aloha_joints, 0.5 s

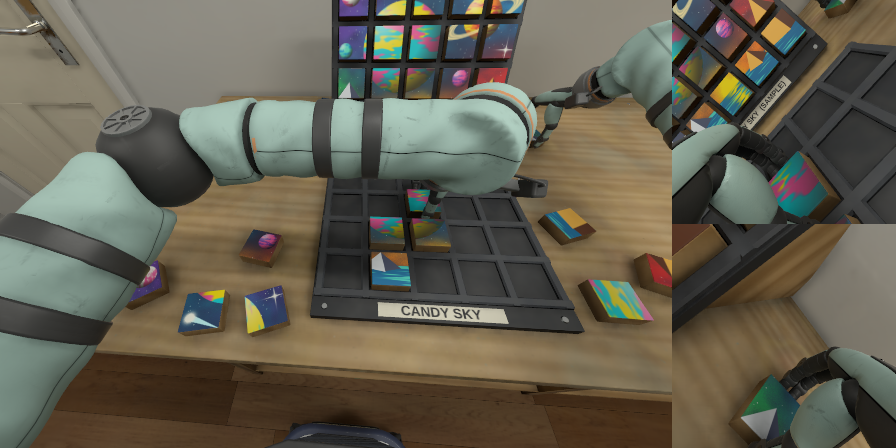R joints 92 56 -42 42 98 -78 12, 772 -373 17, 0 0 -100, 98 22 0, 48, tips 13 8 105, 18 69 105, 3 68 105. L joints 115 22 -72 90 96 -114 127, 550 -112 30, 0 0 -100, -100 2 0, 50, tips 13 -6 105, 18 -69 106, 3 -69 106. Torso joints 99. Base. Head 4 32. Camera 259 5 333, 61 6 -79, 7 -100 -3
[2.016, 0.387, -1.249, 1.571, 1.684, -1.993, 2.221, 0.62, 0.013, -0.006, 0.105, 0.018, -0.069, 0.106, 0.003, -0.069, 0.106, 1.605, 0.977, -0.733, 0.735, 1.711, -1.369, 0.207, 0.59, 0.013, 0.008, 0.105, 0.018, 0.069, 0.105, 0.003, 0.068, 0.105, 0.099, 0.000, 0.000, 0.000, 0.076, 0.566]

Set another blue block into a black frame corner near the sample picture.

[2.062, 0.400, -1.228, 1.557, 1.743, -2.017, 2.212, 0.65, 0.013, -0.006, 0.105, 0.018, -0.070, 0.106, 0.003, -0.071, 0.106, 1.618, 0.983, -0.731, 0.741, 1.716, -1.391, 0.221, 0.38, 0.014, 0.027, 0.103, 0.018, 0.057, 0.104, 0.003, 0.061, 0.104, 0.098, 0.000, 0.000, 0.000, 0.074, 0.564]
